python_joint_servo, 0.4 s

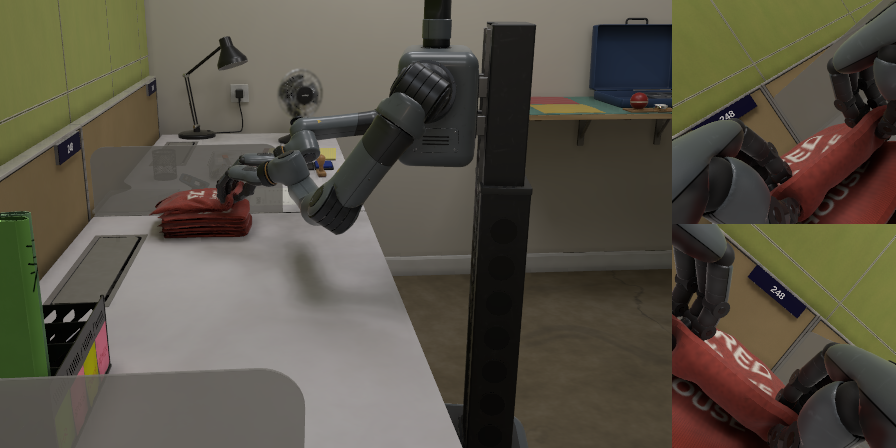R joints 1 62 -16 110 -164 25 -134, 587 -272 848, 52 6 -85, 84 11 53, 5, tips 17 37 122, 24 58 125, 6 59 125, -13 52 121. L joints 34 13 -67 87 -31 -56 84, 574 -147 851, 49 -22 -84, -83 18 -53, 4, tips 18 -40 121, 25 -61 124, 6 -61 124, -13 -56 121. Torso joints 633. Base. Camera 65 1740 1364, 12 -95 -29, -99 -12 0
right.servo_j([0.020, 1.082, -0.280, 1.916, -2.861, 0.442, -2.333])
right.gripper.move(0.005)
right.move_thumb(0.017, 0.037, 0.122)
right.move_index(0.024, 0.058, 0.125)
right.move_middle(0.006, 0.059, 0.125)
right.move_ring(-0.013, 0.052, 0.121)
left.servo_j([0.589, 0.219, -1.171, 1.514, -0.545, -0.969, 1.472])
left.gripper.move(0.004)
left.move_thumb(0.018, -0.040, 0.121)
left.move_index(0.025, -0.061, 0.124)
left.move_middle(0.006, -0.061, 0.124)
left.move_ring(-0.013, -0.056, 0.121)
torso.move(0.633)
base.move(0.000, 0.000, 0.000)

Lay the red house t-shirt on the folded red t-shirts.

right.servo_j([-0.016, 1.039, -0.243, 1.915, -2.852, 0.430, -2.394])
right.gripper.move(0.000)
right.move_thumb(0.019, 0.054, 0.116)
right.move_index(0.023, 0.045, 0.120)
right.move_middle(0.006, 0.051, 0.122)
right.move_ring(-0.013, 0.051, 0.121)
left.servo_j([0.577, 0.225, -1.179, 1.516, -0.572, -0.966, 1.489])
left.gripper.move(0.000)
left.move_thumb(0.019, -0.053, 0.116)
left.move_index(0.024, -0.050, 0.120)
left.move_middle(0.006, -0.056, 0.122)
left.move_ring(-0.014, -0.056, 0.121)
torso.move(0.634)
